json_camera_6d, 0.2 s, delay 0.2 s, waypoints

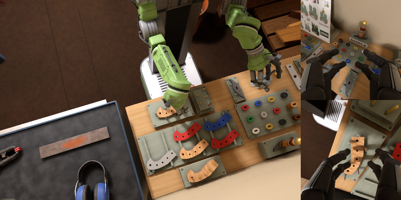R 104 19 1069, 0 25 97, 69 70 -19, 61, tips 19 -8 150, 18 69 147, -18 53 147, -18 -8 145. L 475 -75 909, 55 70 46, -70 68 -20, 60, tips 18 38 147, 18 -38 147, -18 -20 147, -18 20 147. Base. Camera 1082, -1 -29 -96
{"right": {"position": [0.104, 0.019, 1.069], "rotation": [0.722, -0.670, 0.173, 0.692, 0.698, -0.186], "gripper": 0.061, "thumb": [0.019, -0.008, 0.150], "index": [0.018, 0.069, 0.147], "middle": [-0.018, 0.053, 0.147], "ring": [-0.018, -0.008, 0.145]}, "left": {"position": [0.475, -0.075, 0.909], "rotation": [0.453, 0.212, -0.866, -0.702, 0.683, -0.200], "gripper": 0.060, "thumb": [0.018, 0.038, 0.147], "index": [0.018, -0.038, 0.147], "middle": [-0.018, -0.020, 0.147], "ring": [-0.018, 0.020, 0.147]}, "base": [0.000, 0.000, 0.000]}

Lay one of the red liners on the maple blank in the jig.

{"right": {"position": [0.142, 0.065, 1.032], "rotation": [0.740, -0.645, 0.190, 0.672, 0.708, -0.215], "gripper": 0.065, "thumb": [0.019, -0.011, 0.147], "index": [0.018, 0.070, 0.147], "middle": [-0.018, 0.053, 0.148], "ring": [-0.018, -0.010, 0.147]}, "left": {"position": [0.475, -0.075, 0.909], "rotation": [0.454, 0.204, -0.867, -0.696, 0.689, -0.202], "gripper": 0.059, "thumb": [0.018, 0.038, 0.147], "index": [0.018, -0.037, 0.147], "middle": [-0.018, -0.020, 0.147], "ring": [-0.018, 0.020, 0.147]}, "base": [0.000, 0.000, 0.000]}
